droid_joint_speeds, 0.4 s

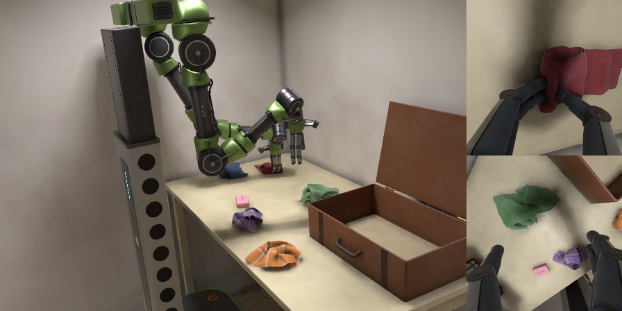R joints 17 -5 131 37 -100 130, 436 -257 252, 7 1 -100, -67 -74 -5, 126, tips 0 -75 146, 12 74 147, -12 74 147. L joints -15 18 63 -48 -85 -82, 573 195 26, 3 14 -99, 23 96 14, 13, tips 0 25 145, 12 -4 148, -12 -5 148. Torso joints 711. Base. Camera -457 -1692 815, 38 87 -31, 90 -42 -9

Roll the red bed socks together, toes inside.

[0.00, 0.00, 0.00, 0.00, 0.00, 0.00, 0.00, 0.000, 0.000, 0.000, 0.000, 0.000, 0.000, 0.000, 0.000, 0.000, 0.00, 0.00, 0.01, 0.00, 0.00, 0.00, 1.00, 0.000, -0.034, -0.010, 0.000, 0.020, -0.013, 0.000, 0.017, -0.013, 0.000, 0.000, 0.000, 0.000]
